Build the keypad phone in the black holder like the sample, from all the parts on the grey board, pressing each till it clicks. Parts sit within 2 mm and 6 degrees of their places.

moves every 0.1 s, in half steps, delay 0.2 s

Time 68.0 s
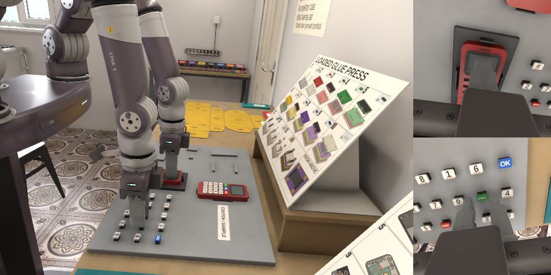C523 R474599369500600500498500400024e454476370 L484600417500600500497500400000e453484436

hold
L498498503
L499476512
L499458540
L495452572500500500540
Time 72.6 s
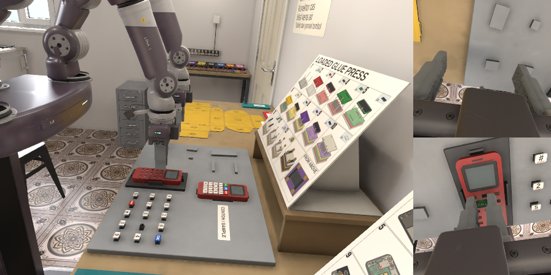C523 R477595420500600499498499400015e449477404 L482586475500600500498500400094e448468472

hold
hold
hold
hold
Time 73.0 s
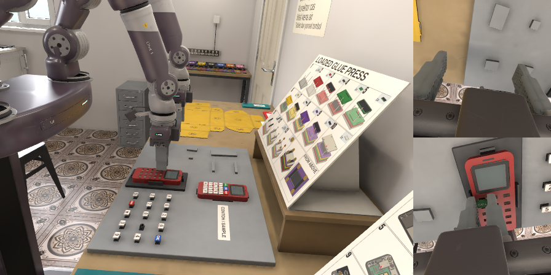C523 R477596422500600500498500400015e449478405 L482586475500600500498500400094e448468472

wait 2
R498504499
R498510499
R498510499
R498506499500498500505
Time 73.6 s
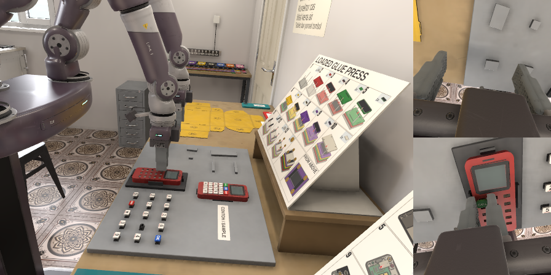C523 R477597422500600500498500400015e449479405 L482586475500600500498500400094e448468472

hold
R498500499501500498500
hold
hold
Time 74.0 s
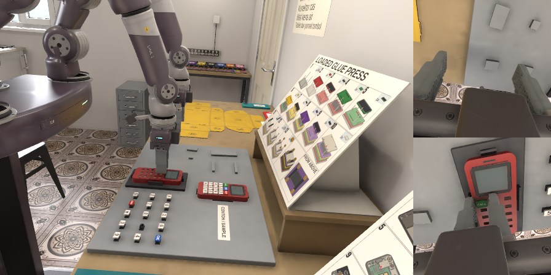C523 R477598422500600500499500400020e450480405 L482586475500600500498500400094e448468472

R498494499
R497490501500500500480
hold
R498496499
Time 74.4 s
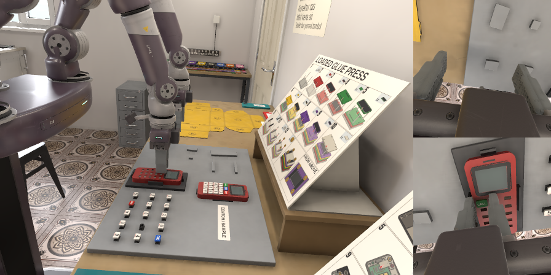C523 R477597422500600500499500400020e449479405 L482586475500600500498500400094e448468472

hold
hold
R498506499
R497514498
R497518498
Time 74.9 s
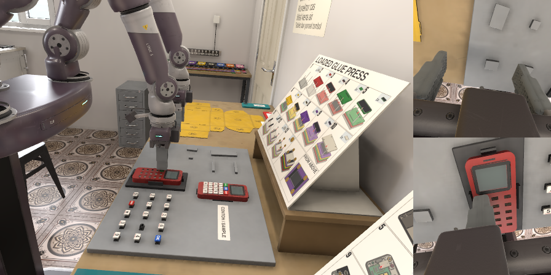C523 R477598422500600500499500400000e449479405 L482586475500600500498500400094e448468472

R497520498
R497522498
hold
hold
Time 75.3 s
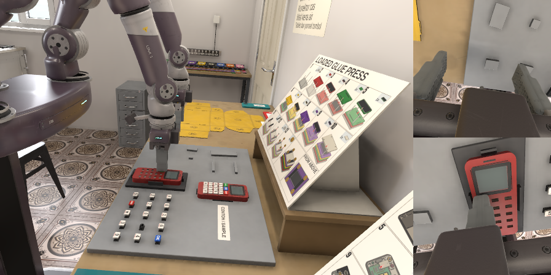C523 R477598422501600500499500400000e450480405 L481586475500600500498500400094e448468472

R498500496
R499480487
R504470459
R505470428500500500524
R506482410
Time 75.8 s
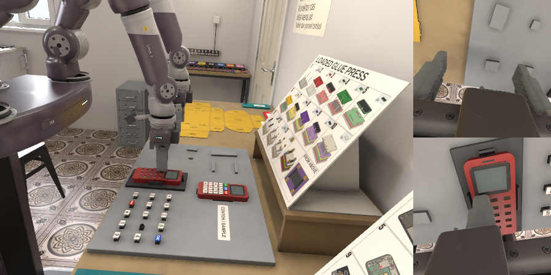C523 R478596420500600500499500400000e449477402 L482586475500600500498500400094e448468472

R509492402
R511498399
R511500399
R511498399
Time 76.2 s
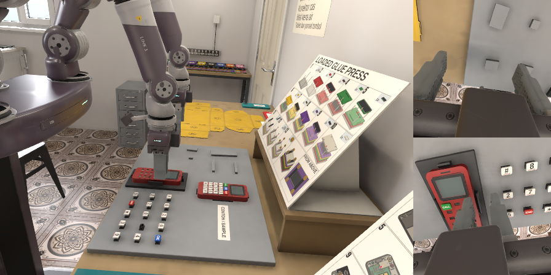C523 R480593398500600501499501400024e451474389 L482586475500600500498500400094e448468472

R510498400
R508498399498502499500
R510500400
R510506403
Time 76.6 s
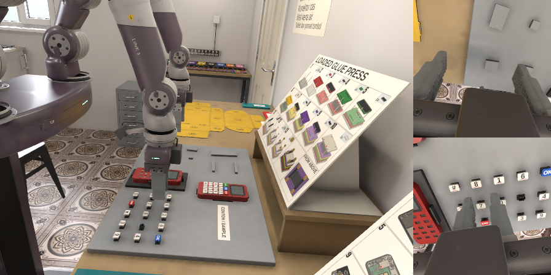C523 R483593377500600501498501400024e453474375 L482586475500600500498500400094e448468472

R510514415
R504524445
R501530477
R499522494
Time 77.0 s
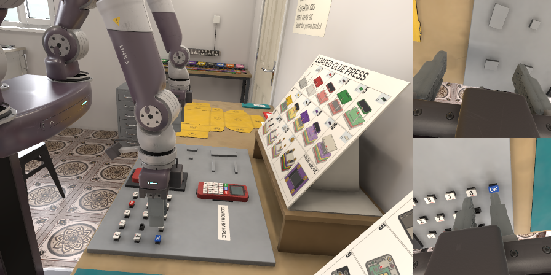C523 R485596360500600501498501400024e455477364 L482586475500600500498500400094e448468472

hold
hold
hold
hold
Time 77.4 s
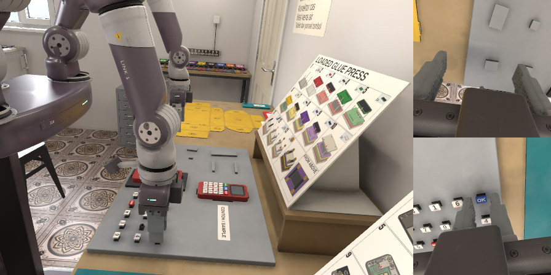C523 R485599359500600500498500400024e456480364 L482586475500600500498500400094e448468472

hold
R499498502
hold
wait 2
R499508502
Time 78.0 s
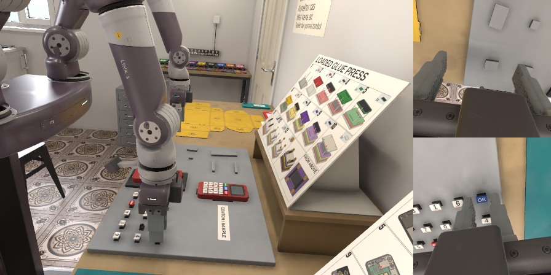C523 R485599360500600500498500400024e456479364 L482586475500600500498500400094e448468472

R499518502
R499516502
R500510500
hold
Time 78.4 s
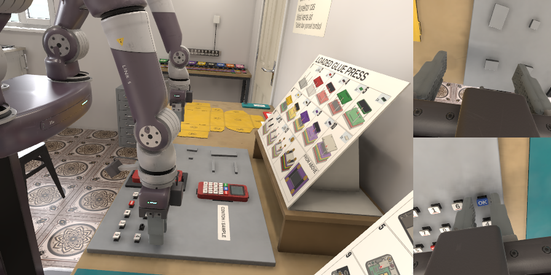C523 R486602360500600500498500400024e457482364 L482586475500600500498500400094e448468472

hold
R497498501500500500489
hold
hold
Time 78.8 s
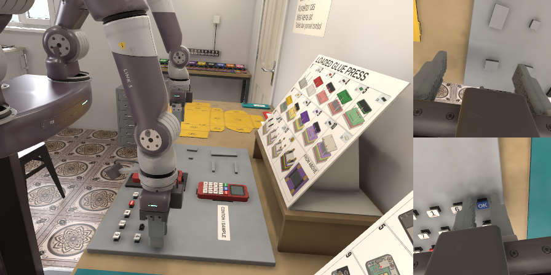C523 R486603360500600500498500400015e458482364 L482586475500600500498500400094e448468472

hold
R497494501500500500497
R497474501
R497456508
R493454539
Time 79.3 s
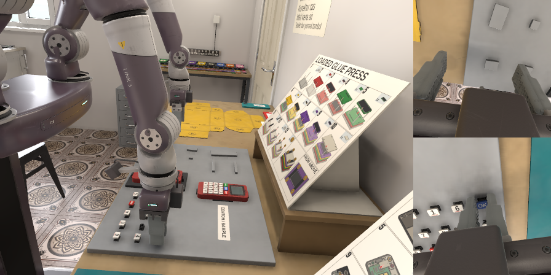C523 R486601360500600500498500400015e457481364 L482586475500600500498500400094e448468472

R489462573
R486478595
R485492604
R484498605
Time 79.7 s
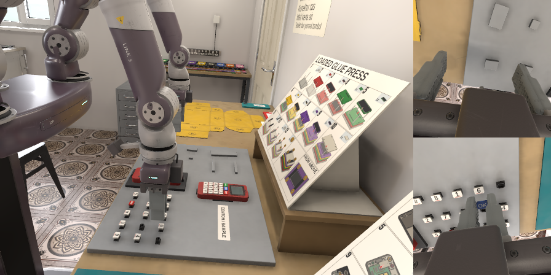C523 R484593373500600500498500400015e453474373 L482586475500600500498500400094e448468472

R484500605
R483500607
R483500607
R484500605
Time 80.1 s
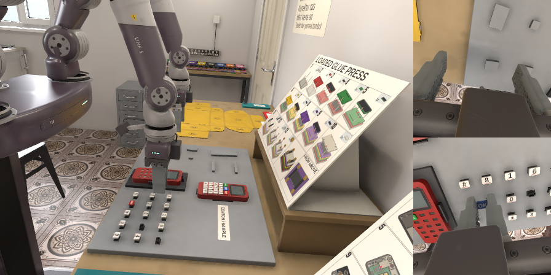C523 R480593398500600499498499400015e451474388 L482586475500600500498500400094e448468472

R485502596
R488512571
R492520543
R495514518
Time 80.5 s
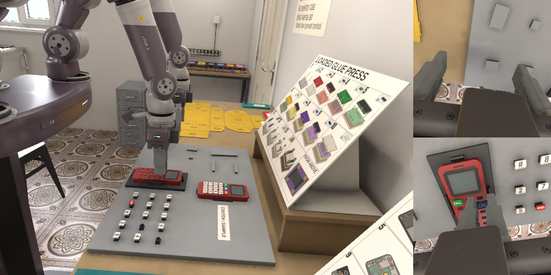C523 R477595416500600499498499400015e449476400 L482586475500600500498500400094e448468472

R497506505
R497500501501498498500
hold
R498498499500500500500
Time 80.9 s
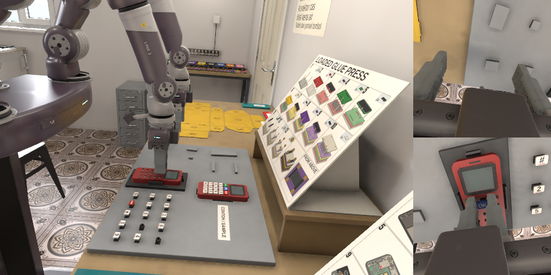C523 R477596417501600500499500400015e449478402 L482586475500600500498500400094e448468472

hold
hold
hold
hold
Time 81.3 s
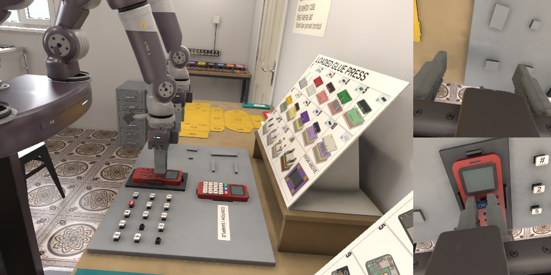C523 R477596417500600500498500400015e449478402 L482586475500600500498500400094e448468472

hold
R497498498
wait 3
R499504497
R499510497
R499510497
R499506497500500500505
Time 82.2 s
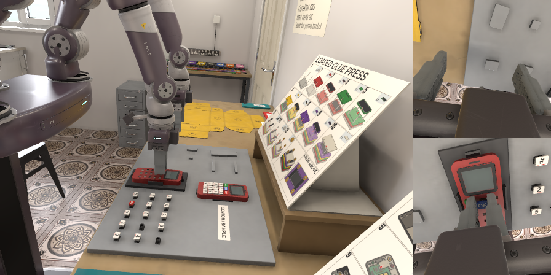C523 R477598417500600500498500400015e450478402 L482586475500600500498500400094e448468472

R498502499
hold
hold
hold
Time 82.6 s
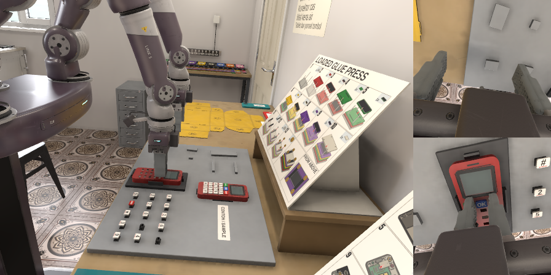C523 R477598417500600500498500400020e450479402 L482586475500600500498500400094e448468472

R498494499
R498490499500500500480
hold
R498496499
hold
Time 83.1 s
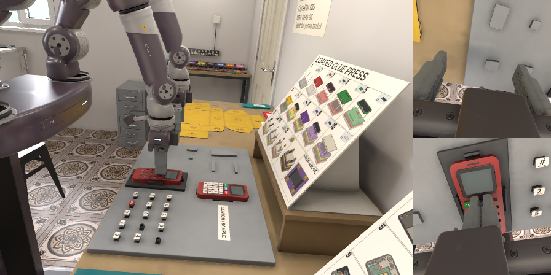C523 R477597417500600500498500400000e450478402 L482586475500600500498500400094e448468472

R498500499
R498506499
R498512499
R498516499
R498520499
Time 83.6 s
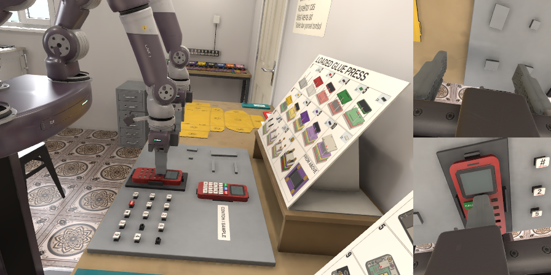C523 R477598417500600500498500400000e450479402 L482586475500600500498500400094e448468472

hold
R498520499
hold
hold
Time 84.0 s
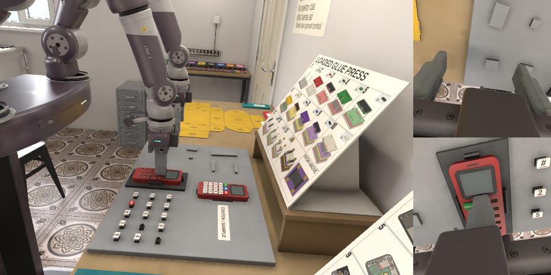C523 R477598417500600500498500400000e450480402 L481586475500600500498500400094e448468472

R495498497
R493478488
R482468459
R468472430500500500524
R459484411
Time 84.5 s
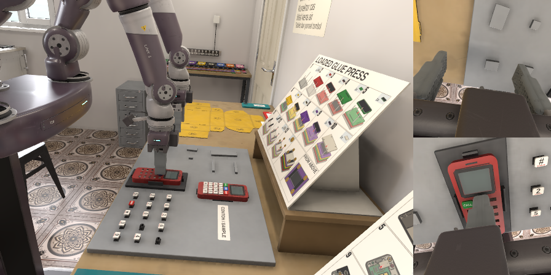C523 R477596415500600500498500400000e448476399 L482586475500600500498500400094e448468472

R459494404
R462504406
R466512419
R474526446
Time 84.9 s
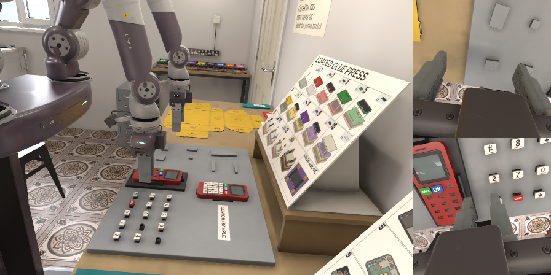C523 R469593396500600500498500400024e447471388 L482586475500600500498500400094e448468472

R486534474
R496524492
hold
hold
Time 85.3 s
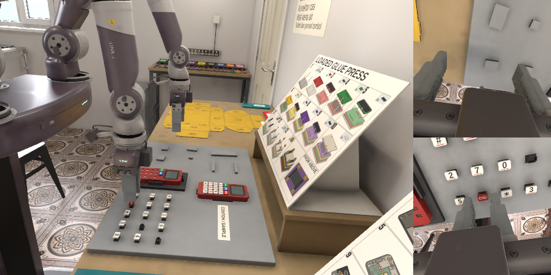C523 R465599387500600500499500400024e450475384 L482586475500600500498500400094e448468472

hold
R496508499501502498500
R494516501
R497516501
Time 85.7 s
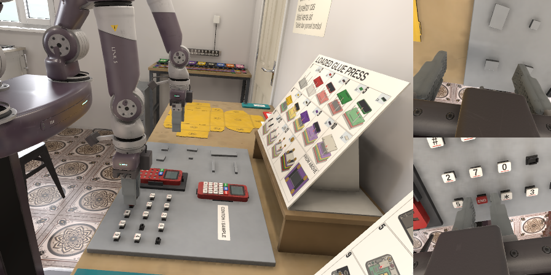C523 R465600387500600500498500400024e450475384 L482586475500600500498500400094e448468472

R500510500
hold
hold
R497498501500500500489
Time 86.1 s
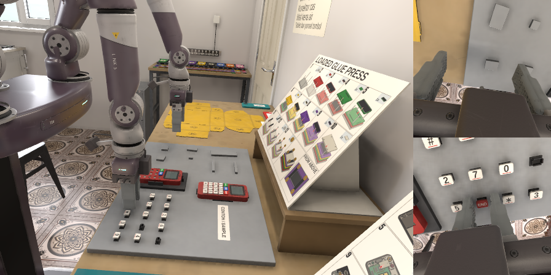C523 R465603387500600500498500400024e452478384 L482586475500600500498500400094e448468472

hold
hold
hold
R498496499
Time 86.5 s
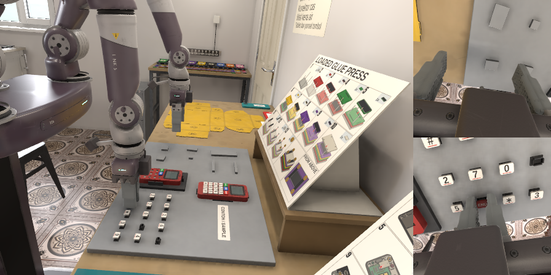C523 R465603387500600500498500400015e452478384 L482586475500600500498500400094e448468472

R498480499500500500497
R502462504
R512454525
R521458548
R532474567
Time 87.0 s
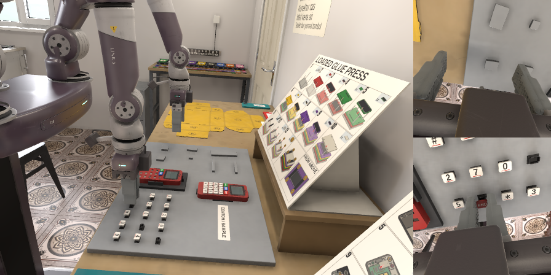C523 R465597388500600500498500400015e448472385 L482586475500600500498500400094e448468472

R538492579
R538502579
R534504571
R524512550
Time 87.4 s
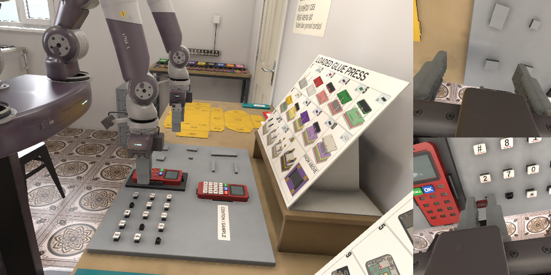C523 R472593403500600499498499400015e447473394 L482586475500600500498500400094e448468472

R513518528
R504514512
hold
R498500499500498500500
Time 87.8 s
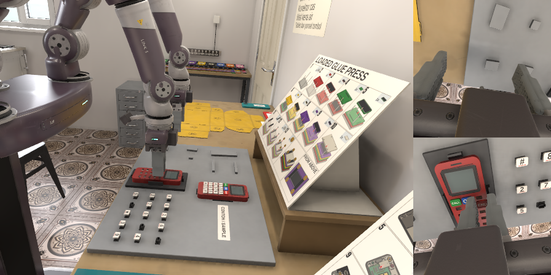C523 R477596412500600500498500400015e449477399 L482586475500600500498500400094e448468472

hold
hold
R498504499
R497508501
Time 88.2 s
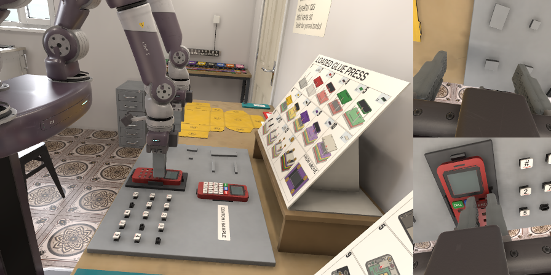C523 R477596412500600500499500400015e450477399 L482586475500600500498500400094e448468472

R497510501
R498506499501500498505
R498502499
hold
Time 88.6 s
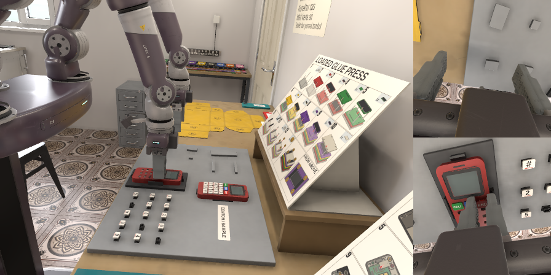C523 R477598413500600500499500400015e450478400 L482586475500600500498500400094e448468472

hold
hold
R498494499
R498490499500500500480
hold
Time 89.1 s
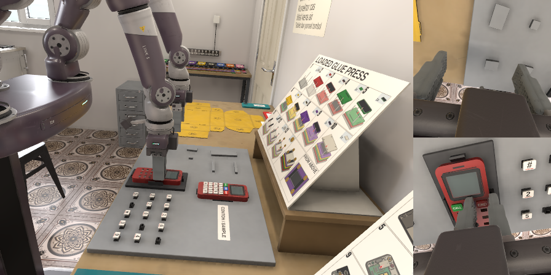C523 R477598413500600500498500400020e450478400 L482586475500600500498500400094e448468472

R498496499
hold
R498500499
R498506499
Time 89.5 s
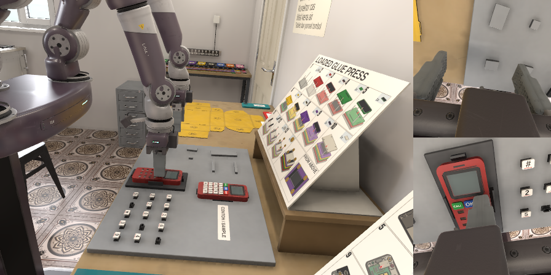C523 R477597413500600500498500400000e450478399 L482586475500600500498500400094e448468472

R498514499
R498516499
R497520498
R497522498
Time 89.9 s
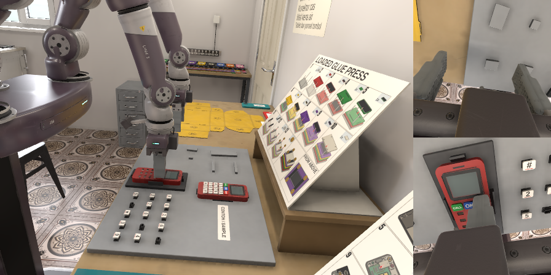C523 R477598413501600500498500400000e451479400 L482586475500600500498500400094e448468472

hold
hold
R497496493
R501476484
R511468452
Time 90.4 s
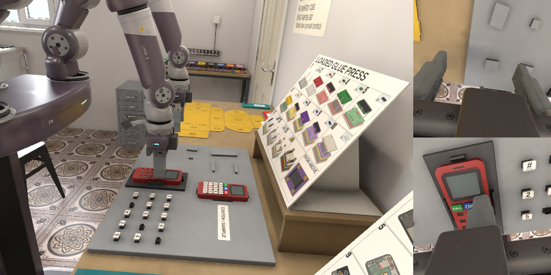C523 R477598412501600500498500400000e450479399 L482586475500600500498500400094e448468472

R515474418500500500524
R518486399
R523494392
R523502395
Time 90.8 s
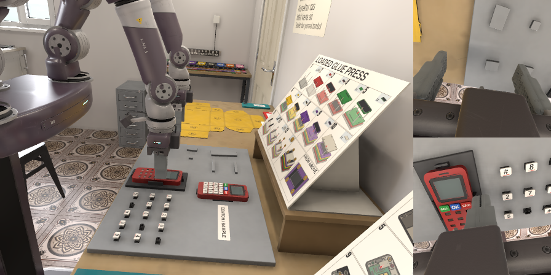C523 R480593400500600500498500400024e451474389 L482586475500600500498500400094e448468472

R521510405
R512524436
R503534468
R500526490
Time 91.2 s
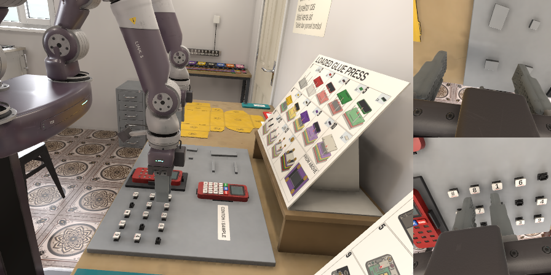C523 R485596379500600501498501400024e455477377 L482586475500600500498500400094e448468472

hold
hold
hold
R498508499500502500500
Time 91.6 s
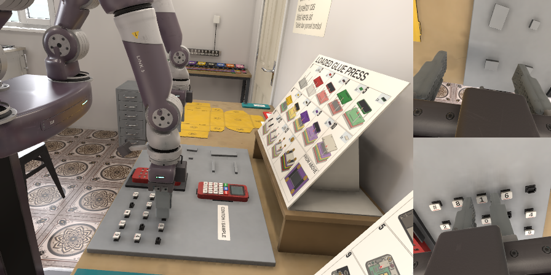C523 R486599378500600500499500400024e456479376 L482586475500600500498500400094e448468472

R500516500
R499516502
R499508502
hold
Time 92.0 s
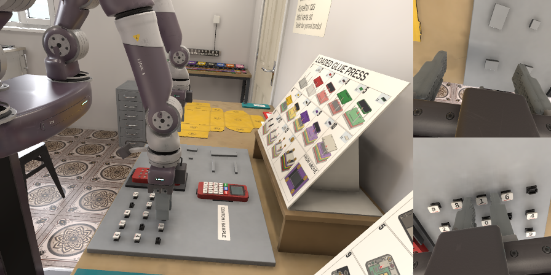C523 R486602378500600500498500400024e458482376 L482586475500600500498500400094e448468472

R498500499
R498500499500500500489
hold
hold
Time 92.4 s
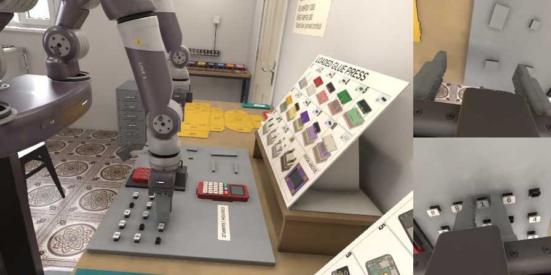C523 R486603378500600500498500400021e458482376 L482586475500600500498500400094e448468472

hold
R497494501500500500497
R497476501
R497458508
R490454537
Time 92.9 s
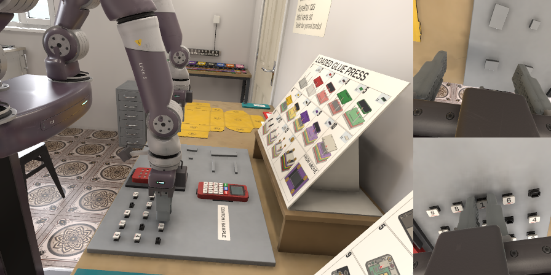C523 R486602378500600500498500400015e457481376 L482586475500600500498500400094e448468472

R480462569
R476478588
R472492597
R472498602500498500500
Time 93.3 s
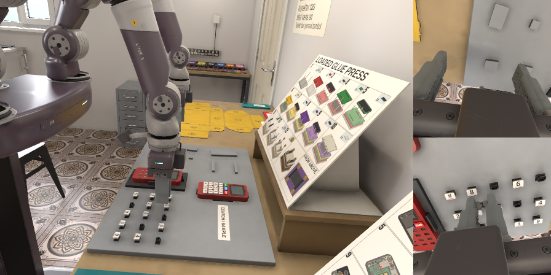C523 R483593388500600500498500400015e452474384 L482586475500600500498500400094e448468472

R472500602
R471502599
R473504590
R481512567
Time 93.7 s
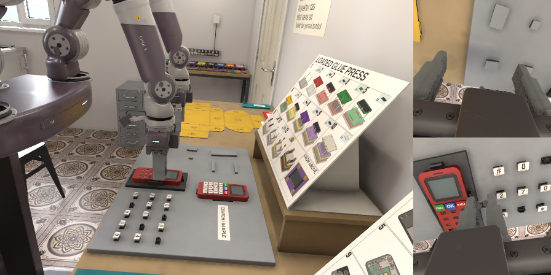C523 R477593409500600499498499400015e448475398 L482586475500600500498500400094e448468472

R487518540
R493514517
hold
R497500501
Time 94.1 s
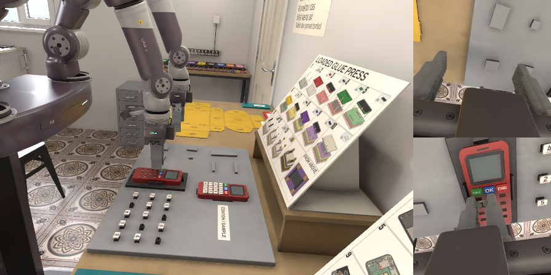C523 R474596421500600499498499400015e447477405 L482586475500600500498500400094e448468472

hold
hold
hold
R499504497
R499510497
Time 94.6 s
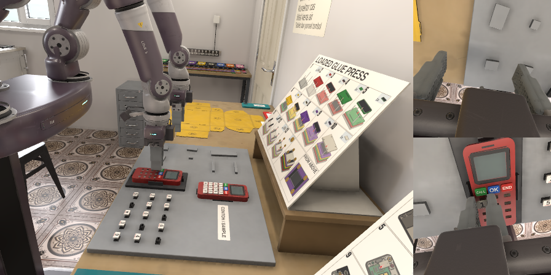C523 R474596422500600499498499400015e447478405 L482586475500600500498500400094e448468472

R498510499
R498506499500502500505
hold
R498500499
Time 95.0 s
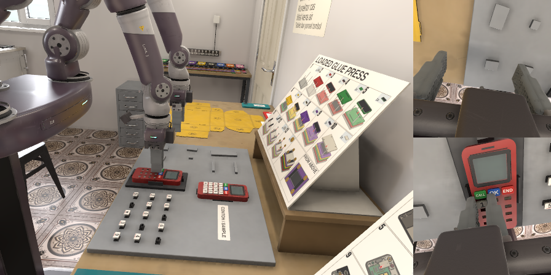C523 R474598422500600499498499400020e448479406 L482586475500600500498500400094e448468472

hold
hold
R498494499
R498490499501500498480
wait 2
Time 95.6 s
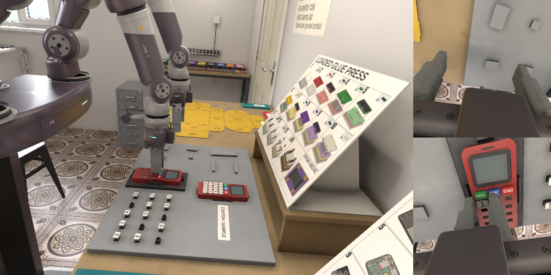C523 R474597422500600500498500400008e447478405 L482586475500600500498500400094e448468472

R498498499
hold
R498506499
R497514498
R498516499
